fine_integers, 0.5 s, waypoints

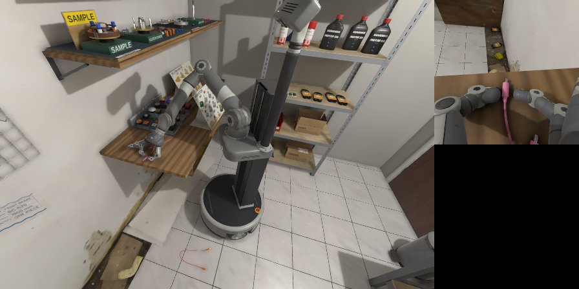R 636 -23 871, 56 49 -66, 75 -63 17, 21, tips 0 -23 157, 30 123 158, 0 22 160, -30 124 158. Base. Camera 379 812 1689, -18 -72 -67, -98 20 5
63604,-2325,87077,-24013,-12294,-11770,2100,0,-2276,15683,3035,12325,15836,0,2154,15964,-3034,12363,15802,0,0,0

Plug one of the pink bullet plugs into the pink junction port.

63838,-2249,86652,-24076,-12347,-11951,1144,0,-1819,15797,3034,12457,15699,0,1518,16019,-3034,12513,15724,11,0,4
